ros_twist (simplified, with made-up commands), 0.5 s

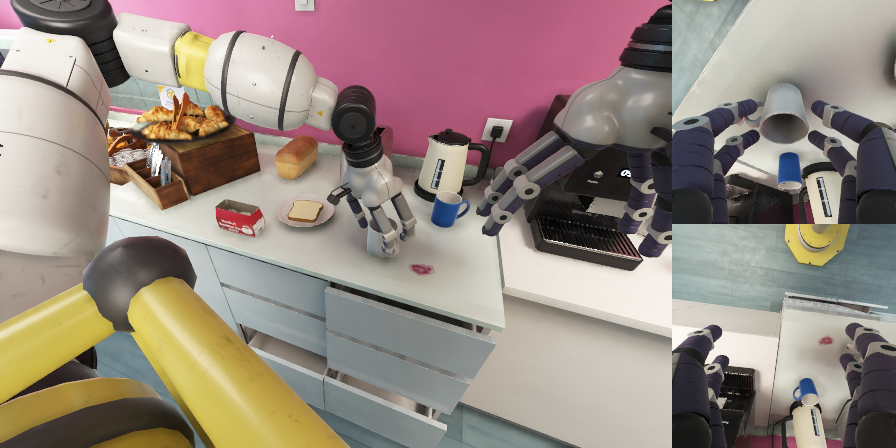R 675 0 1177, 0 0 -100, -46 89 0, 202, tips 29 -117 235, 29 116 235, -29 116 235, -29 -116 235. L 688 346 984, 29 -12 -95, 39 92 0, 89, tips 29 58 235, 29 -57 235, -29 -57 234, -29 58 235. Camera 137 56 1469, 61 51 -61, 64 -77 0

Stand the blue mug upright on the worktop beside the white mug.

right_twist: {linear: {x: 0.000, y: 0.000, z: 0.000}, angular: {x: 0.00, y: 0.00, z: 0.00}}
right_gripper: {position: 0.202}
right_thumb: {thumb_x: 0.000, thumb_y: 0.000, thumb_z: 0.000}
right_index: {index_x: 0.000, index_y: 0.000, index_z: 0.000}
right_middle: {middle_x: 0.000, middle_y: 0.000, middle_z: 0.000}
right_ring: {ring_x: 0.000, ring_y: 0.000, ring_z: 0.000}
left_twist: {linear: {x: 0.109, y: -0.033, z: 0.136}, angular: {x: -0.14, y: -0.13, z: -0.27}}
left_gripper: {position: 0.090}
left_thumb: {thumb_x: 0.000, thumb_y: 0.000, thumb_z: 0.000}
left_index: {index_x: 0.000, index_y: 0.000, index_z: 0.000}
left_middle: {middle_x: 0.000, middle_y: 0.000, middle_z: 0.000}
left_ring: {ring_x: 0.000, ring_y: 0.000, ring_z: 0.000}
